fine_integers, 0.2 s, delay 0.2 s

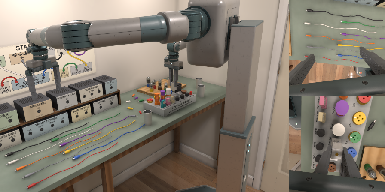R 384 -307 967, 0 0 -100, 97 -26 0, 29. L 653 502 1142, 0 0 -100, 0 -100 0, 128. Base. Camera -340 1255 1577, 49 -79 -37, -86 -51 -3
38406,-30661,96703,24911,19088,-52,2879,65295,50166,114234,-31415,-24,30,12800,0,0,0

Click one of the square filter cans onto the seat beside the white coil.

38080,-30318,95940,24927,19105,-24,138,65282,50133,114261,-31418,-23,38,12800,-1,-1,1
